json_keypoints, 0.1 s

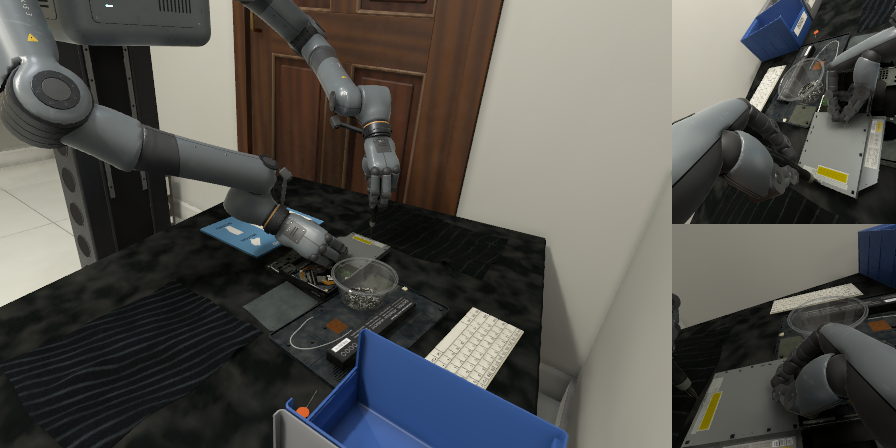R 470 158 533, 25 74 -63, 95 -32 1, 0, tips 17 42 122, 24 54 125, 6 44 71, -13 41 63. L 479 273 620, 4 3 -100, -75 66 -1, 8, tips 17 -35 123, 25 -58 124, 6 -59 124, -14 -43 56. Base. Camera 883 -468 960, -50 74 -44, 81 59 7
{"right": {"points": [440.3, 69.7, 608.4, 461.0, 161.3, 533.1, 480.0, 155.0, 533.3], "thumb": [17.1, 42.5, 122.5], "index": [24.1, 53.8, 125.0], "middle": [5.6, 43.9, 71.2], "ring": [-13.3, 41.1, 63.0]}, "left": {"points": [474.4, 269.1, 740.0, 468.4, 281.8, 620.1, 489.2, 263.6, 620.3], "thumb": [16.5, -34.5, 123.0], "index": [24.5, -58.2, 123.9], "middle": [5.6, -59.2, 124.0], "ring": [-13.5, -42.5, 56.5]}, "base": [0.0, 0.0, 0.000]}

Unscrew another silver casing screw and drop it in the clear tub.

{"right": {"points": [440.4, 69.7, 607.4, 461.0, 161.3, 532.1, 480.2, 154.9, 532.2], "thumb": [16.2, 43.5, 122.3], "index": [24.0, 51.5, 124.3], "middle": [5.6, 43.9, 71.6], "ring": [-13.2, 41.1, 62.9]}, "left": {"points": [475.2, 268.9, 739.9, 469.5, 277.2, 619.9, 488.4, 270.8, 620.2], "thumb": [21.9, -69.5, 105.1], "index": [23.5, -39.7, 115.7], "middle": [5.6, -39.7, 113.3], "ring": [-13.4, -42.4, 56.6]}, "base": [0.0, 0.3, 0.000]}
